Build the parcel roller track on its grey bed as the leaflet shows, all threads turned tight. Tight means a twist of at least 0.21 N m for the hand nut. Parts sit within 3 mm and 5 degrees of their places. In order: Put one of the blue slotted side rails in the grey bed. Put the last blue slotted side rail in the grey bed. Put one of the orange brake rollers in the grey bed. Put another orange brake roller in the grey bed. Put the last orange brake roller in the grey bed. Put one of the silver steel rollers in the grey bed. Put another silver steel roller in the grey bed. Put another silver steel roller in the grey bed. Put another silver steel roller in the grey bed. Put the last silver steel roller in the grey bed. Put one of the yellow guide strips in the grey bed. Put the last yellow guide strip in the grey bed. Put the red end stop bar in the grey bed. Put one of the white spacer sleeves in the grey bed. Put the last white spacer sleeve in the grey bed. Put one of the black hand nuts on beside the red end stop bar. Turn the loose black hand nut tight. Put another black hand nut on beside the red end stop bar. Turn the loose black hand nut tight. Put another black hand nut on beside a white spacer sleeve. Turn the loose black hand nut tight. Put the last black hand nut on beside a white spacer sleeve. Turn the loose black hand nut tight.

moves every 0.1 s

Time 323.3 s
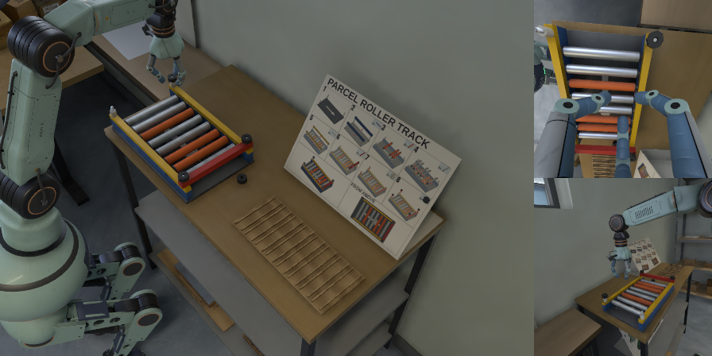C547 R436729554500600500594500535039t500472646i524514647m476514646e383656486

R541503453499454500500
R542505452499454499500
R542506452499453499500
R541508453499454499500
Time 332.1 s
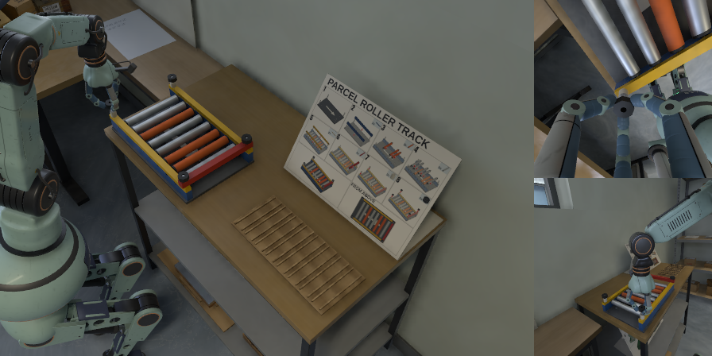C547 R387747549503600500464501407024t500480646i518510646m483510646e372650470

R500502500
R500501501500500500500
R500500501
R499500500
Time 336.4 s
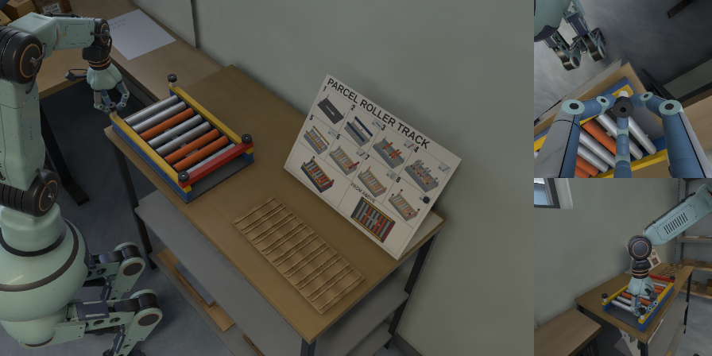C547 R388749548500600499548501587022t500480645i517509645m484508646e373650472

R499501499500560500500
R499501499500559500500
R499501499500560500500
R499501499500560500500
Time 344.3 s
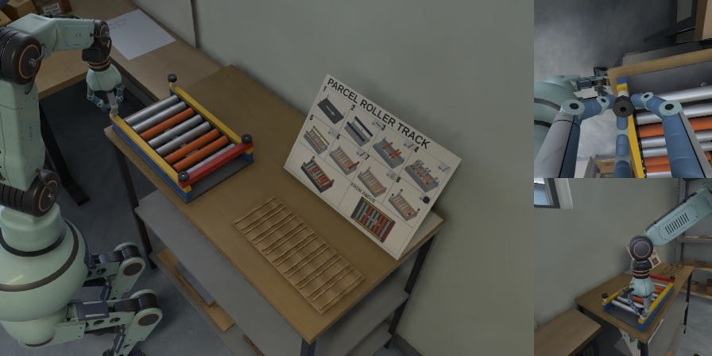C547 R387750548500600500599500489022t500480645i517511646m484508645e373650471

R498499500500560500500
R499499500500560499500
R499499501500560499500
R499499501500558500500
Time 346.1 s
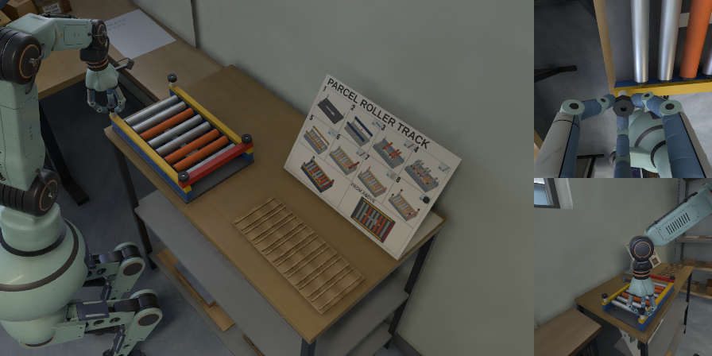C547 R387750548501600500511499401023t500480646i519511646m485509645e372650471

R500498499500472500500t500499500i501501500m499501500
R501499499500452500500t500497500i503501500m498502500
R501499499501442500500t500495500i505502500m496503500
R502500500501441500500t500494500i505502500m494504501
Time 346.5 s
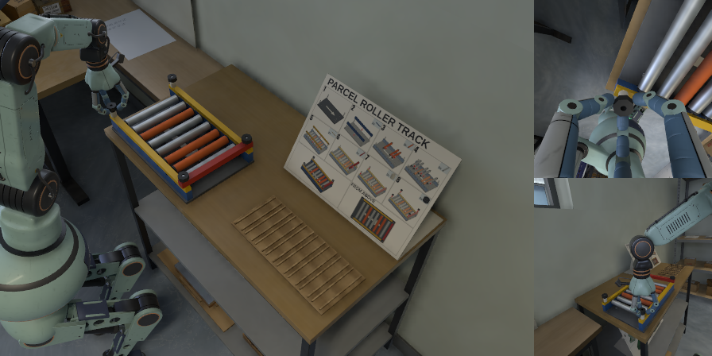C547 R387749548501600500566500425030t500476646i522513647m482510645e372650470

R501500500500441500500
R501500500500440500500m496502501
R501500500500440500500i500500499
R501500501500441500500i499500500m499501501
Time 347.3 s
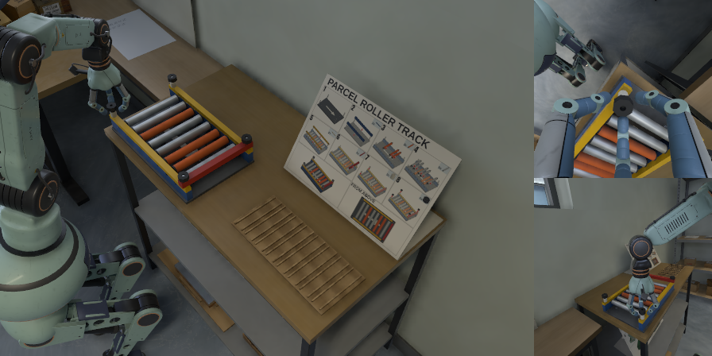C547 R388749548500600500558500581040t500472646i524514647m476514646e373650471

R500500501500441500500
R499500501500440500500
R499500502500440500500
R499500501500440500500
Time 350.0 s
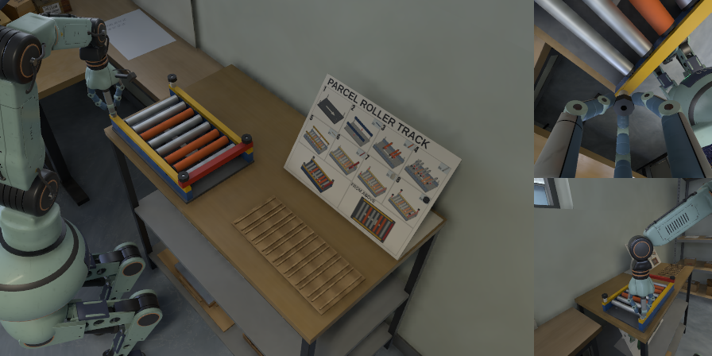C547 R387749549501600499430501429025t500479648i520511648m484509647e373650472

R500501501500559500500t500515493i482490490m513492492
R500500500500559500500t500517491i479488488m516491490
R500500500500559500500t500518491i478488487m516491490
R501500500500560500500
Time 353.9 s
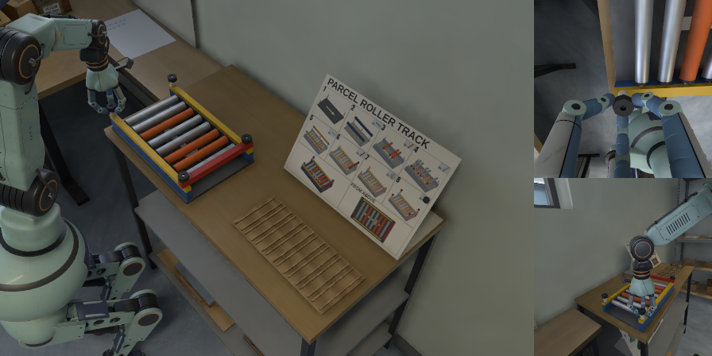C547 R387749548501600500520500402026t500478648i519512648m483509647e372650471

R501500499500446500500t500492499i507504499m492505499
R501500499500441500500i506503499
R502500500501440500500t500496499i502501499m495503500
R502500500501440500500t500500499
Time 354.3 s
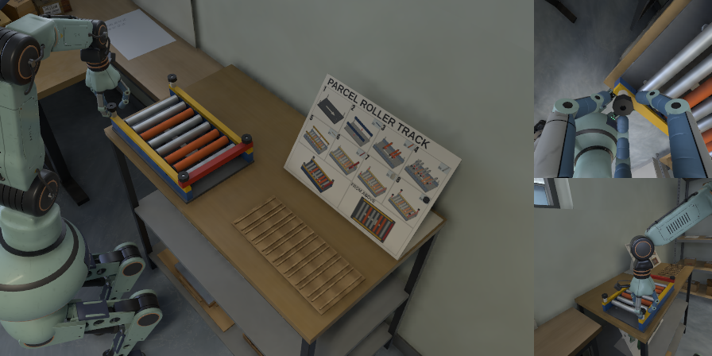C547 R387749548501600500587500451041t500471647i525515647m476514646e372650470

R501500500500441500500t500501500
R501500501500440500500
R501500501500440500500
R500500501500441500500
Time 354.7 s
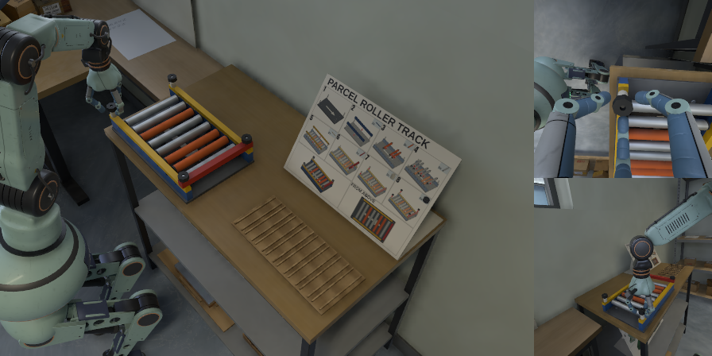C547 R388749548500600500593500537040t500472647i525514646m476514646e372650471

R500500501500440500500
R500500502500439500500
R500500502500441500500
R500500501500440500500
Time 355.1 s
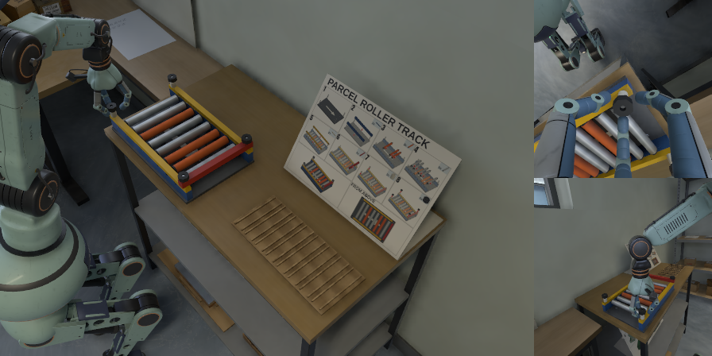C547 R388749549500600499529501596040t500472647i525514646m476514646e373650472

R499500501500440500500
R499500501500440500500
R499500501500441500500
R499500501500441500500
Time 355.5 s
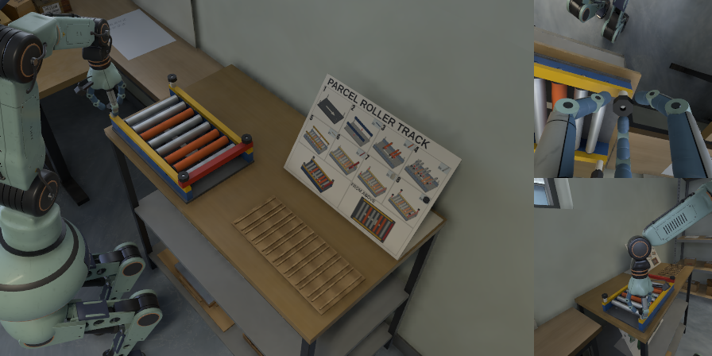C547 R388749549500600499443501582040t500472647i525514646m476514646e373650472

R498500500500440500500
R498500500500440500500
R499500500500441500500
R499500499500441500500
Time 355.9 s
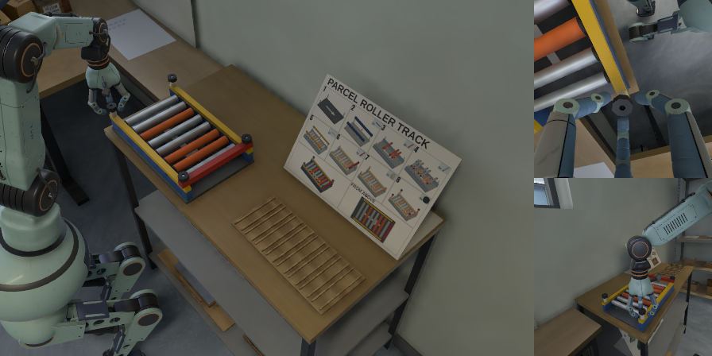C547 R387749549501600498400501507040t500472647i525514646m476514646e373650473

R499500499500440500500
R499500499501441500500
R500500499501442500500
R500500498500444500500
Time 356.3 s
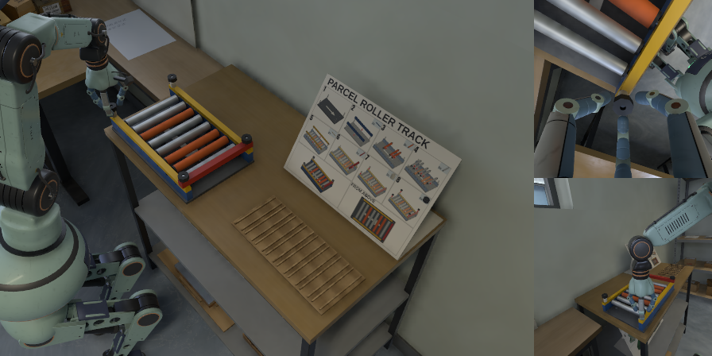C547 R387749549501600499432500427040t500472647i525514646m476514646e373650471

R500500499500458500500
R500500499500480500500
hold
R500500500
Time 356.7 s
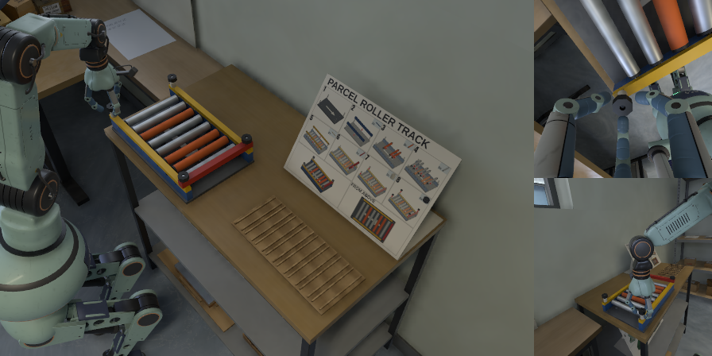C547 R387749548502600499464500407040t500472647i525514646m476514646e372650471

hold
hold
hold
R500501500
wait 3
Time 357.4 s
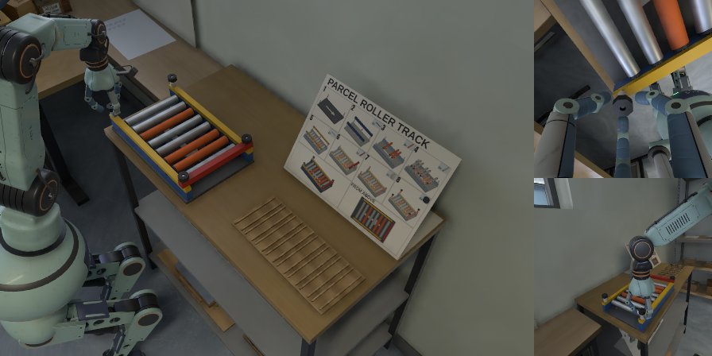C547 R387750548501600499464500407040t500472647i525514646m476514646e373650471

R500500501500502500500t500512500i490494500m510494500
R500500501500508500500
R500500501500528500500t500506500i495497500m505497500
R500500501500548500500t500504497i494496496m504497497
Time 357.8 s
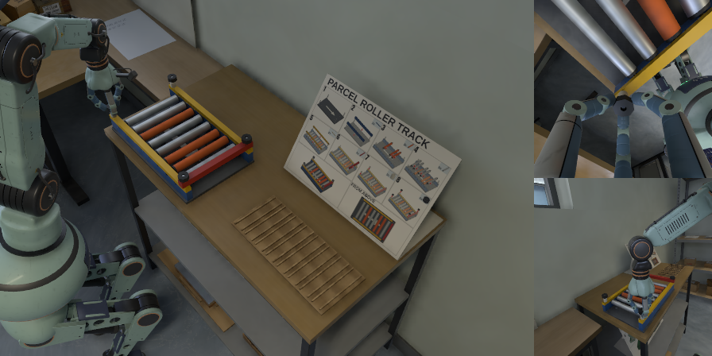C547 R387750549501600499438500421026t500479648i520511648m484510647e373650472

R500500501500557500500t500509494i486493492m510494493
R500500501500559500500t500515492i481490489m516490490
R500500501500560500500t500514493i482491490m514491491
R501499501500560500500m513491492
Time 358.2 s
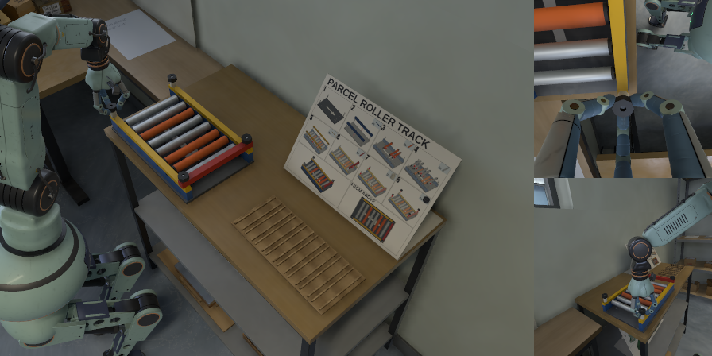C547 R387750549501600499400501498023t500480646i518510646m485509645e373650472

R501499500500560500500i482492491
R501499500500560500500
R501499500500560500500
R501499500500560500500
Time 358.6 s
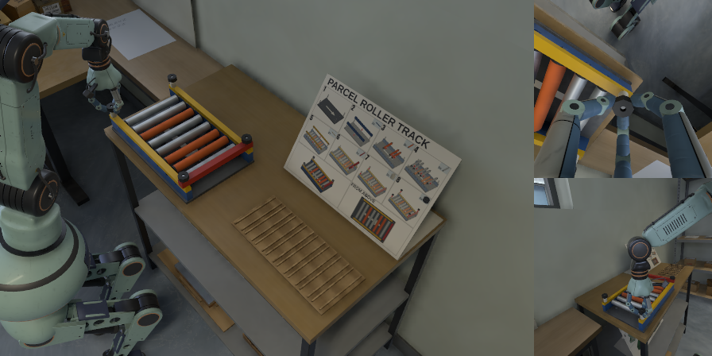C547 R388750549501600499436501577023t500480646i518510646m485509645e373650473

R500499499500560500500
R500499499500559500500
R500499499500559500500
R500499499500560500500
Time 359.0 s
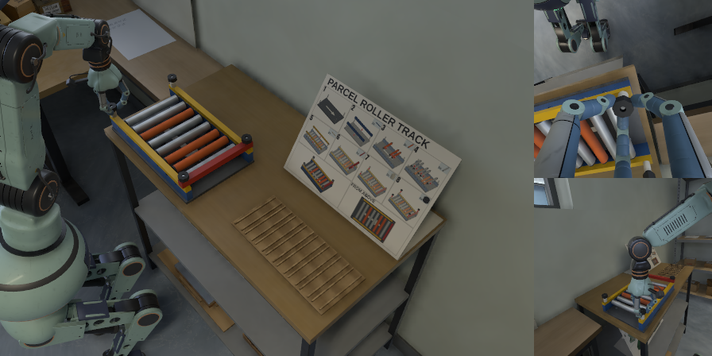C547 R388750549500600499521501598023t500480646i517511646m484509645e373650472

R500499499500560501500
R500499499500560500500
R499499499500560500500
R499499499500560500500
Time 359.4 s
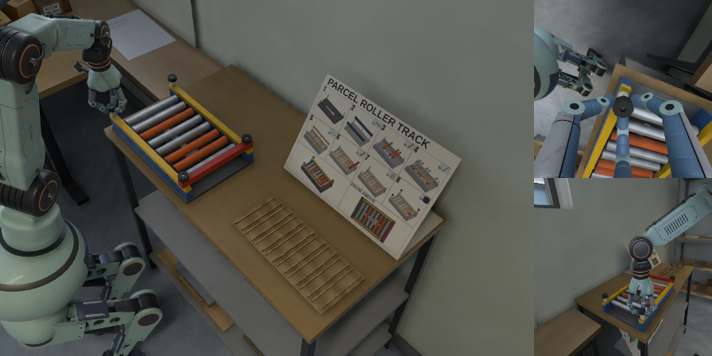C547 R388750548500600500589500545023t500480646i517511646m484509645e373650472

R499499499500560500500i484490491
R499499500500560500500
R499499500500559500500
R499499500500560500500
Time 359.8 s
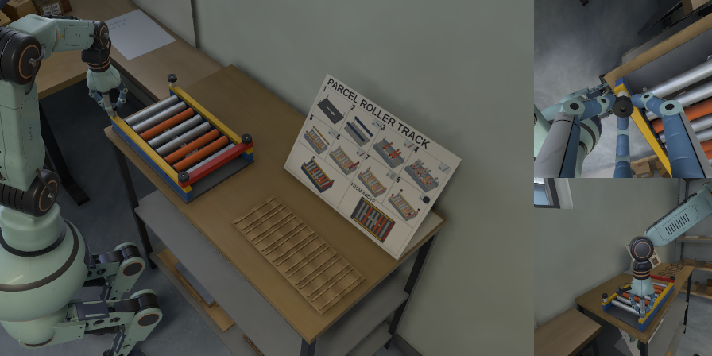C547 R387750548500600500591500458023t500480646i517511646m484509645e372650471

R499499500500560500500
R498499500500559500500
R499499501500557500500
R499499501500551500500
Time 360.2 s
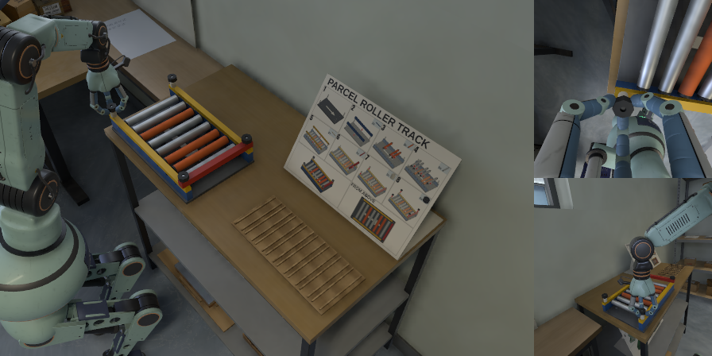C547 R387750548501600500527500404023t500480646i517511646m484509645e372650471

R499499500500532499500
hold
Rt500511495i487491493m511494495
Rt500509496i489493494m508496496
hold
R500499500
R500498500
hold
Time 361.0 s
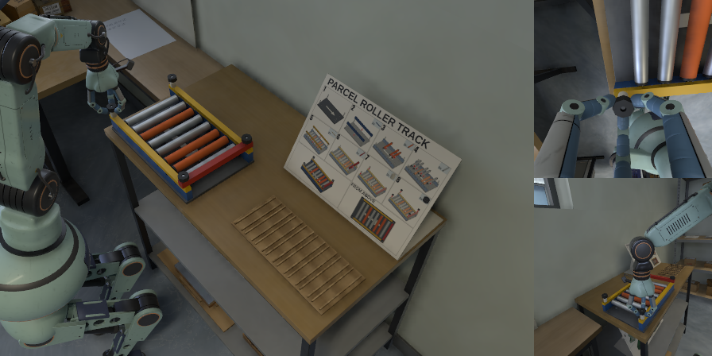C547 R387750548502600500510500400023t500480646i518511646m484509645e372650471

hold
R500498500500498500500t500507497i491494495m506496497
R500498500500492500500t500502499i497498499m502499499
R500498499500472500500t500499500i501500500m499501500
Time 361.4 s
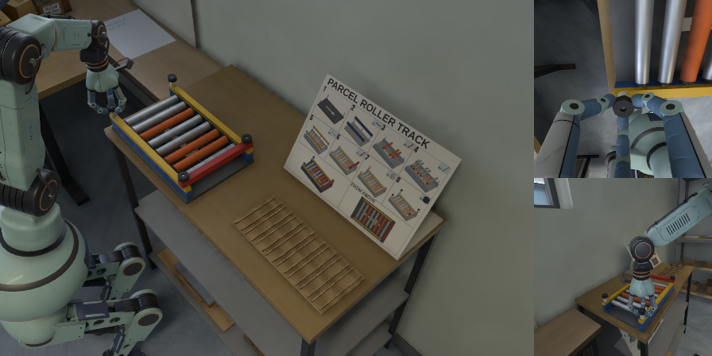C547 R387750548502600500520500402025t500479646i518512646m483509645e372650471

R501498499500452500500t500497500i503501500m498502500
R501499499500442500500t500495500i504502500m496503500
R501500500500440500500
R501500500500440500500i502501500m497502500
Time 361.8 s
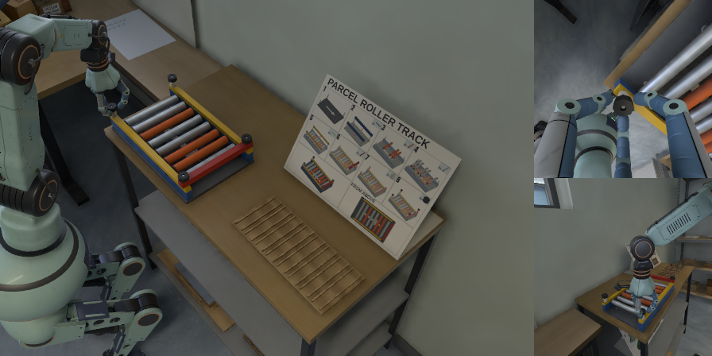C547 R387750548501600501587499451034t500474646i522513646m480512645e372650470

R502500500500440500500t500498500i502500500m497501501
R501500500500441500500i502500500m497501501
R501500501500441500500m497501501
R501500501500441500500
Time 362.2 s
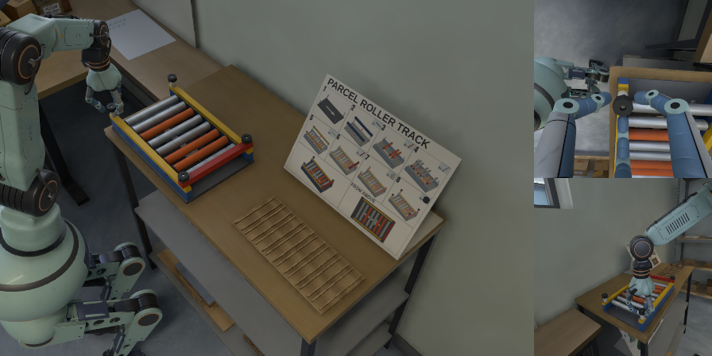C547 R388749548500600500593500537038t500473646i524513646m477513646e372650471

R501501501500440500500
R500501501500440500500
R500500501500440500500
R500500501500441500500
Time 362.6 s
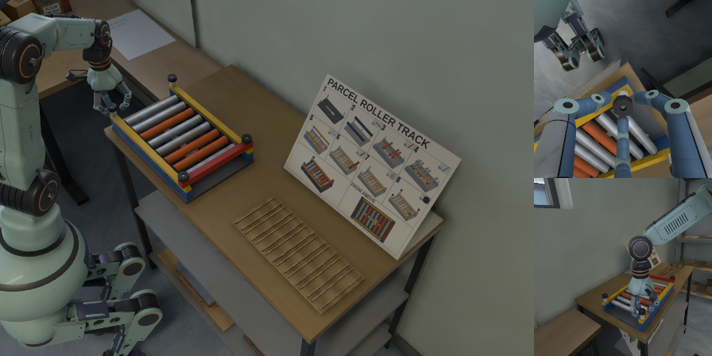C547 R388750548500600500529500596039t500473646i524514646m476514646e373650472

R499500501500440500500
R499500502500440500500
R499500501500440500500
R499500501500440500500
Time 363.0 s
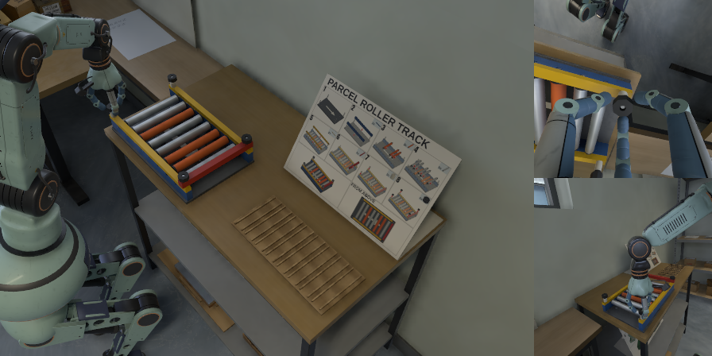C547 R388750549500600499443501582039t500473646i524514646m476514646e373650472

R498500501500441499500
R498500500500441499500
R499500499500440500500
R499500499500440500500
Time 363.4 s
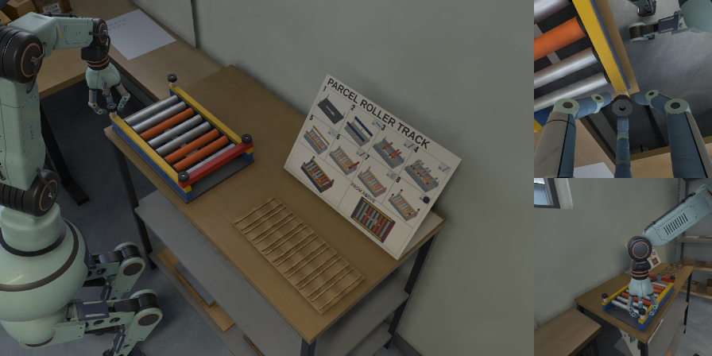C547 R387750549501600499400501507039t500473646i524514646m476514646e373650472

R499500500500441500500
R499500499500441500500
R499500499500441500500
R500500499500443500500
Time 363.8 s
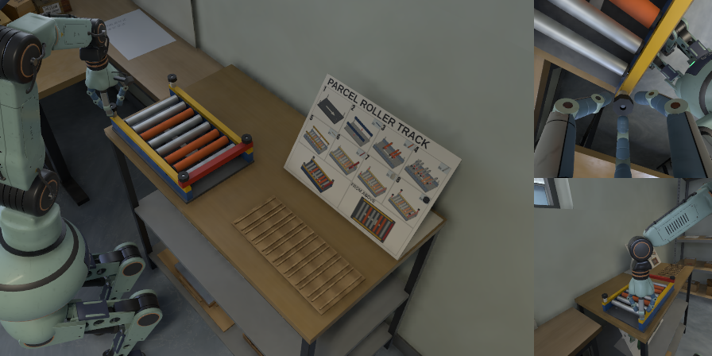C547 R387750549502600499432500427039t500473646i524514646m476514646e373650472

R500500499500449500500
R500500499500469500500
R500500499500489500500
hold
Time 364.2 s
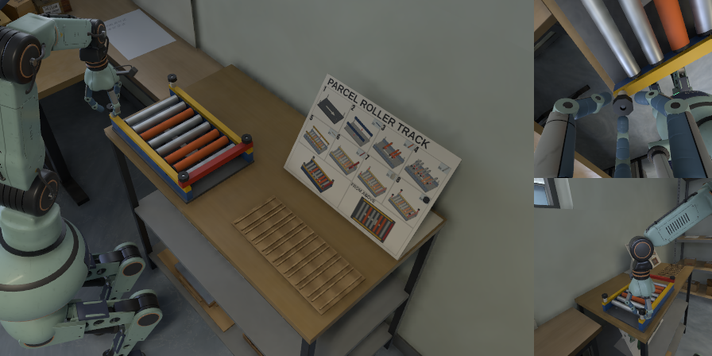C547 R387750548502600499464500407039t500473646i524514646m476514646e373650471

hold
hold
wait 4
R500501500500502500500t500511500i490495500m510494500
R500501501500508500500
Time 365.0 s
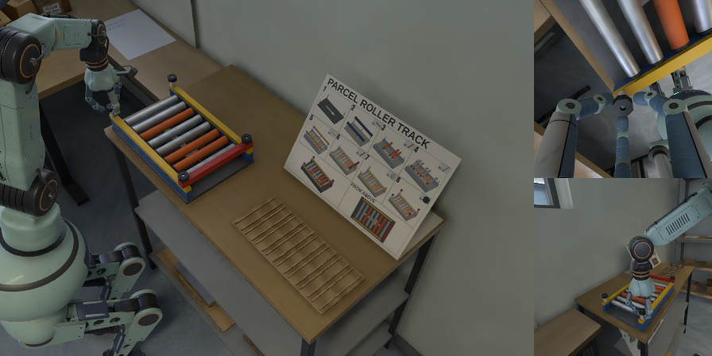C547 R387750548502600499462500408029t500478647i520512647m480511647e373650471

R500500501500528500500t500505500i495498500m504498500
R500500501500548500500t500501498i496497497m503499497
R500501501500557500500t500507495i488493492m509495493
R500500501500559500500t500512493i482490489m515491490
